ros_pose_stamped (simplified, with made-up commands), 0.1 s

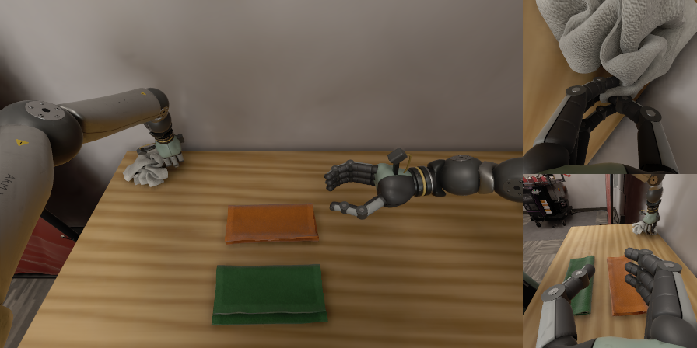R 437 -163 1032, 5 95 -31, 100 -4 5, 44, tips 0 -32 145, 23 30 147, 0 30 147, -23 30 147. L 750 327 817, 25 11 -96, 87 42 27, 1, tips 0 7 143, 23 4 143, 0 -12 147, -23 7 142. Base. Head 0 49. Camera 133 -1 1442, 66 0 -75, 0 -100 0
right_pose: {position: {x: 0.4368, y: -0.1627, z: 1.0315}, orientation: {x: -0.573, y: -0.572, z: -0.436, w: 0.393}}
right_gripper: {position: 0.0442}
right_thumb: {thumb_x: 0.0000, thumb_y: -0.0317, thumb_z: 0.1450}
right_index: {index_x: 0.0230, index_y: 0.0298, index_z: 0.1468}
right_middle: {middle_x: 0.0000, middle_y: 0.0302, middle_z: 0.1467}
right_ring: {ring_x: -0.0230, ring_y: 0.0303, ring_z: 0.1470}
left_pose: {position: {x: 0.7499, y: 0.3269, z: 0.8172}, orientation: {x: 0.526, y: 0.839, z: 0.115, w: 0.075}}
left_gripper: {position: 0.0012}
left_thumb: {thumb_x: 0.0000, thumb_y: 0.0070, thumb_z: 0.1431}
left_index: {index_x: 0.0230, index_y: 0.0038, index_z: 0.1431}
left_middle: {middle_x: 0.0000, middle_y: -0.0119, middle_z: 0.1466}
left_ring: {ring_x: -0.0230, ring_y: 0.0072, ring_z: 0.1420}
base: {forward: 0.0000, left: 0.0000, turn_left: 0.000}
head: {pan: 0.001, tilt: 0.850}

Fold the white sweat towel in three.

right_pose: {position: {x: 0.4369, y: -0.1629, z: 1.0313}, orientation: {x: -0.573, y: -0.572, z: -0.436, w: 0.393}}
right_gripper: {position: 0.0445}
right_thumb: {thumb_x: 0.0000, thumb_y: -0.0317, thumb_z: 0.1451}
right_index: {index_x: 0.0230, index_y: 0.0302, index_z: 0.1469}
right_middle: {middle_x: 0.0000, middle_y: 0.0305, middle_z: 0.1468}
right_ring: {ring_x: -0.0230, ring_y: 0.0300, ring_z: 0.1471}
left_pose: {position: {x: 0.7482, y: 0.3270, z: 0.8297}, orientation: {x: 0.526, y: 0.839, z: 0.114, w: 0.074}}
left_gripper: {position: 0.0000}
left_thumb: {thumb_x: 0.0000, thumb_y: -0.0081, thumb_z: 0.1345}
left_index: {index_x: 0.0230, index_y: 0.0077, index_z: 0.1411}
left_middle: {middle_x: 0.0000, middle_y: 0.0007, middle_z: 0.1419}
left_ring: {ring_x: -0.0230, ring_y: 0.0079, ring_z: 0.1417}
base: {forward: 0.0001, left: 0.0000, turn_left: 0.000}
head: {pan: 0.001, tilt: 0.852}
